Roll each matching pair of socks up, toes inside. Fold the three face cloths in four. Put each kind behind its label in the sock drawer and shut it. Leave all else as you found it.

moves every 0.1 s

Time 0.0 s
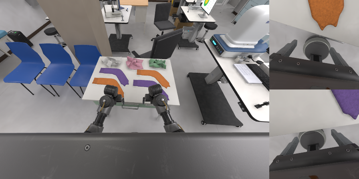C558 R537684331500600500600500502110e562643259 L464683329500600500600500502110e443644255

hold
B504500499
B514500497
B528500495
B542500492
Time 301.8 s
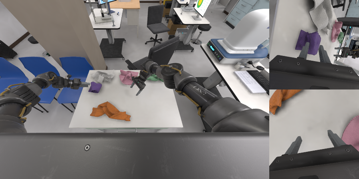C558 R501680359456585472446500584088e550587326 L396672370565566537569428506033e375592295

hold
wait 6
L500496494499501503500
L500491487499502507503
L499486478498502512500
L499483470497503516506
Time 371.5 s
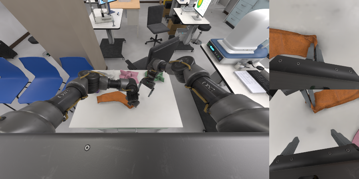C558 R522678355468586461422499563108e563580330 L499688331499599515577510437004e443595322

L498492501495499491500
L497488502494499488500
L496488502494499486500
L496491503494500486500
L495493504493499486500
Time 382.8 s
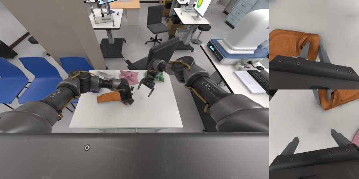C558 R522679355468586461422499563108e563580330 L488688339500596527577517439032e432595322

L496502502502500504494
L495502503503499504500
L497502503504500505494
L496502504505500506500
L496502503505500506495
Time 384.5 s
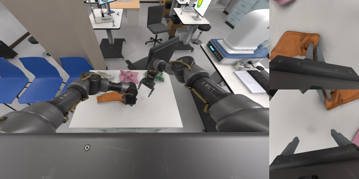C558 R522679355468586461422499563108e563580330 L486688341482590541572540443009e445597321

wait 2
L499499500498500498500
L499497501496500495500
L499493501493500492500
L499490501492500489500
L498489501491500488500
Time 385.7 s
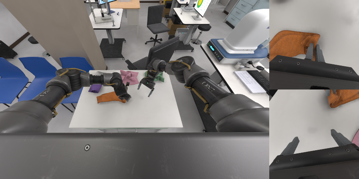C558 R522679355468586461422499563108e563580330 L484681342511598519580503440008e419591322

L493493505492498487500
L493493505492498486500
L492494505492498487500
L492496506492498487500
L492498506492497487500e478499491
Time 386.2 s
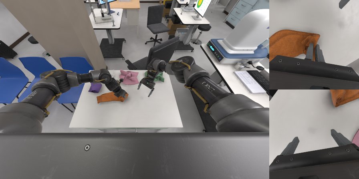C558 R522679355468586461422499563108e563580330 L481678344532595507579478444008e405591317

L491500506492497487500
L491501506492497487500
L491503506492496487500
L491505506493496487500
L491506505493496487500
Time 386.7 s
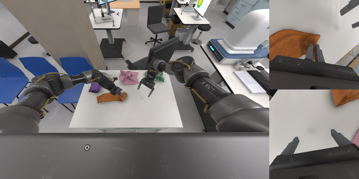C558 R522679355468586461422499563108e563580330 L476679347552586497575453453008e398593312

L491506505493497487500
L491507505493497488500
L493509505493497488500
L493511504493497489500
L494511502494498491500
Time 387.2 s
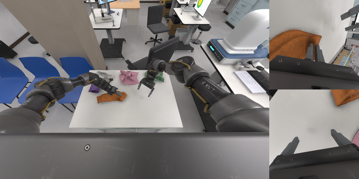C558 R522679355468586461422499563108e563580330 L472683350569572491565433463008e398598310

L496508502496499493500
hold
L499502500
hold
hold
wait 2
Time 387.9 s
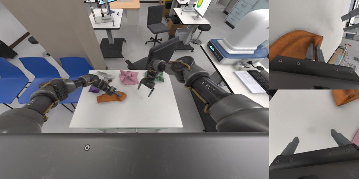C558 R522679355468586461422499563108e563580330 L471685350573567489561428466008e401600310

L502499499500500500505
L504496498500500500518
L504494498
L503492498500500500512
L500490499
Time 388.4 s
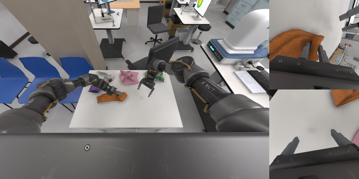C558 R522679355468586461422499563108e563580330 L472682349573567489561428466028e399599309

L499489500
L497489500
L495490500
L491490501
L489489502500500500503
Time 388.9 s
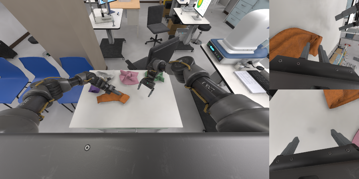C558 R522679355468586461422499563108e563580330 L469677350573567489561428466028e395597309

L489490502
L491493501
L495496500
hold
hold
hold
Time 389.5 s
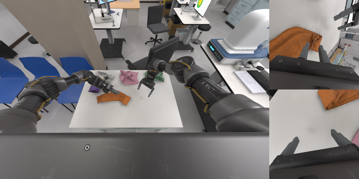C558 R522679355468586461422499563108e563580330 L466675350573567489561428466031e392594308

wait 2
L503499498501500503500
L507497496503500506505
L511496494506501511500
L513495492508501514509
L515496491509501515500e501490507
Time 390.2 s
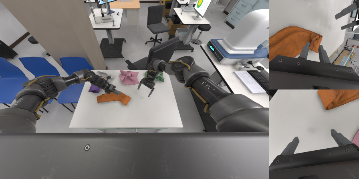C558 R522679355468586461422499563108e563580330 L469674348566575492568437462031e391593308

L515497491509501516513e506491509
L516498491509501516500e512493512
L516499491508501516503
L515500490508501516500
L516501490508501516500
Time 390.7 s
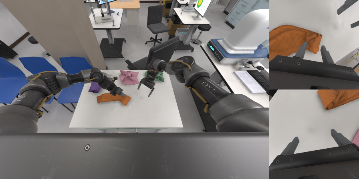C558 R522678355468586461422499563108e563580330 L477672344541591505582466453047e397589314

L518502489508501516500
L521504487508502516504
L521506487508501516500
L520508488508501517500
L516510490508501517500
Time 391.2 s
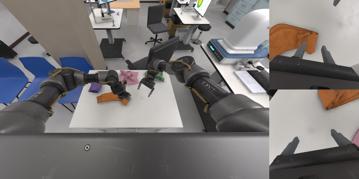C558 R522678355468586461422499563108e563580330 L487675338515597517586496449051e418590322

L510512494508501516500e553498509
L503517498505501510500e533501503
L498520501e513506498
L494520502
L495515502
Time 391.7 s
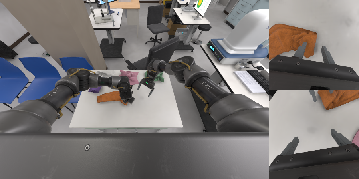C558 R522679355468586461422499563108e563580330 L489683337501597524585512448051e431592323

L497508501
hold
hold
L500500500
hold
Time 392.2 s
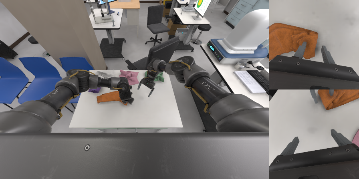C558 R522679355468586461422499563108e563580330 L488685337501597524585512448051e430593322

L500501500
L500503500
L501505500
L500506500
L500506499
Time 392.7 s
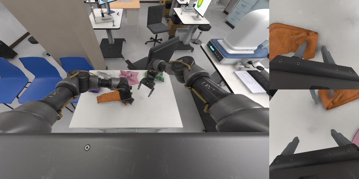C558 R522679355468586461422499563108e563580330 L488687337501597524585512448051e431594322

L500507499
L500505500
L500500500
hold
hold
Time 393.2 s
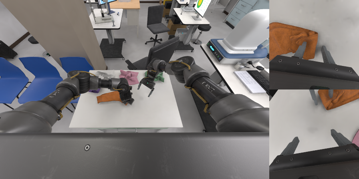C558 R522679355468586461422499563108e563580330 L488688337501597524585512448051e431595322

hold
hold
hold
hold
L499501500
L499502500500499499494
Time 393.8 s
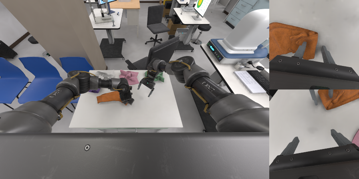C558 R522679355468586461422499563108e563580330 L488688337501597524585512448051e431595321

L498502501500499500500
L497502501501499501489
L497502502501500502500
L497502501501500502493
L496502502501500503500
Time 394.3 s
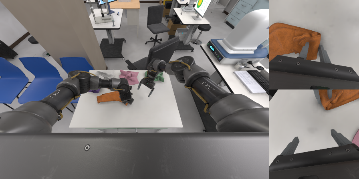C558 R522679355468586461422499563108e563580330 L487688338498597526585515449033e431595322

L496502502502500503494
L495502502502500504500
L496502502502500504494
L496502502503500504500
L496502502503500505494
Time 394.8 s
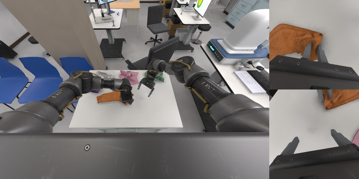C558 R522679355468586461422499563108e563580330 L485688339493596529584521450021e435595322

L496501502504500506500
L497501502504500507492
L496501502504500507492
L496502502503500506500
hold
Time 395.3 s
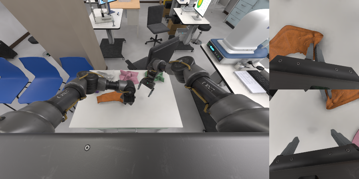C558 R522679355468586461422499563108e563580330 L483688340482592535581534452008e441596321

L498501501
hold
hold
L499502501
hold
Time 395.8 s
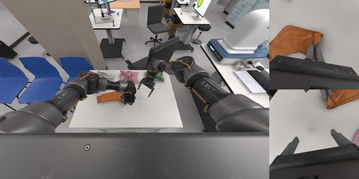C558 R522679355468586461422499563108e563580330 L483688340482592536580535452007e442596321

hold
L500498500498500498500
L500495500497500495500
L499491501495499491500
L498487501493499488500
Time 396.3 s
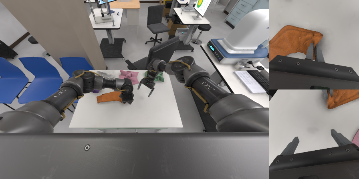C558 R522679355468586461422499563108e563580330 L483685340489594531583526451007e437595322

L498485501492499487500
L497485501492499487500
L496487502493499487500
L495488503493498486500
L493488503494497486500
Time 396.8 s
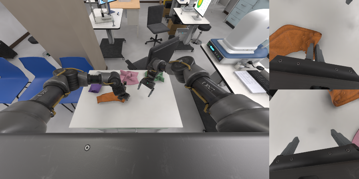C558 R522679355468586461422499563108e563580330 L482679341508598520587503451007e418591321

L491488503494496486500
L489489503494496486500
L488491504494496486500
L488494505495496486500
L488496505495496486500e469499485
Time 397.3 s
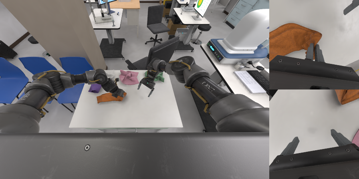C558 R522679355468586461422499563108e563580330 L476674343532594512588475459007e400590315

L486499505495495487500
L486501506495494487500
L485504506495494487500
L484506506496494486500
L484507505496494487500
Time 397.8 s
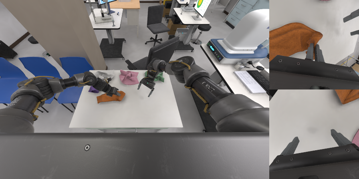C558 R522679355468586461422499563108e563580330 L468676346551585509583453470007e388592307

L485508504496494487500
L487508504496494487500
L488510503497495487500
L489512502497496488500
L490513502497496489500
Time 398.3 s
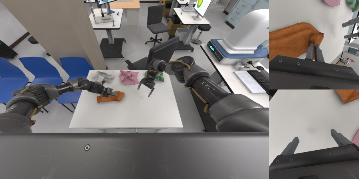C558 R522679355468586461422499563108e563580330 L462680348568573509573435480007e383597299

L492512501497496491500
L495509501498497493500
L497505500
hold
hold
hold
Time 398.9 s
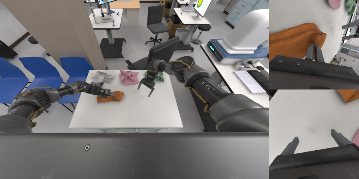C558 R522679355468586461422499563108e563580330 L460684348573568510568429484007e383600296

L500500500500500499500
hold
L500500500500500500500
hold
L500501500
